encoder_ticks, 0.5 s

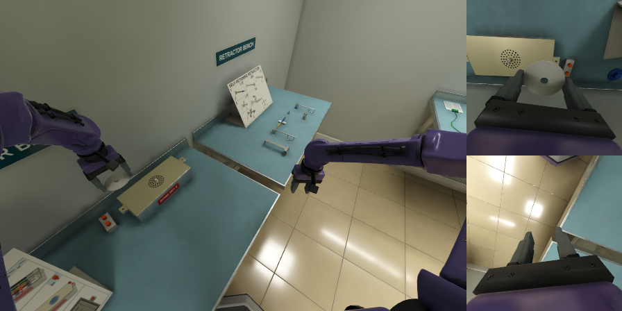R joints 131 45 24 105 -50 -62 59, 488 -306 952, 0 0 -100, 13 99 0, 44. L joints 143 2 -18 94 27 -57 36, 526 368 1047, 1 2 -100, -68 73 1, 79. Torso joints 821. Base. Camera 131 -8 1538, 69 -6 -72, -9 -100 0
3533,2561,2323,3242,1475,1348,2724,44,3670,2067,1848,3121,2351,1398,2452,79,821,0,0,2048

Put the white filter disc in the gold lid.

3534,2561,2324,3243,1476,1347,2724,44,3410,2005,1892,2872,2402,1421,2634,76,821,0,0,2048
